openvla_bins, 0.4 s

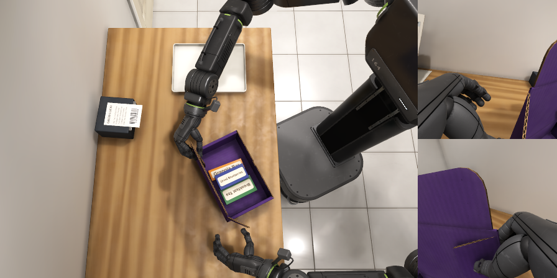R -38 48 901, 35 84 41, -88 45 -17, 1, tips 12 27 104, 16 41 105, 5 40 105, -10 40 101, -23 40 91. L 58 253 842, -24 -56 79, 96 -24 12, 57, tips 13 -5 104, 18 -74 105, 4 -74 105, -11 -75 102, -23 -76 91. Base. Camera 1056, 0 -26 -96

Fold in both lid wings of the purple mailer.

129 128 129 128 129 136 0 129 129 126 127 127 127 129 126 127 128 128 128 128 128 128 130 108 133 128 128 128 205 128 131 128 128 126 128 128 126 128 128 126 128 128 127 127 128 128 128
